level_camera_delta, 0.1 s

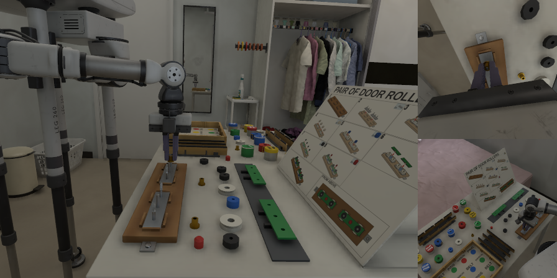R -99 223 658, 0 100 0, 100 0 3, 11. Base. Camera 274, 1 25 97, 100 -4 0

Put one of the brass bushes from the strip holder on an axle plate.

R500501498500500500489 B500500500
